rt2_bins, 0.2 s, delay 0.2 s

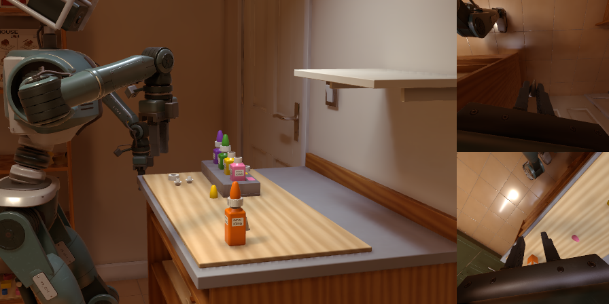R 333 -341 1063, 1 0 -100, 45 89 0, 33. L 253 460 783, 1 1 -100, 9 100 1, 15. Base. Camera 358 -1782 1320, 9 98 -18, 100 -10 0

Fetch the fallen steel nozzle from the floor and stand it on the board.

0 128 128 128 128 128 128 178 135 123 166 129 128 146 229 128 128 128
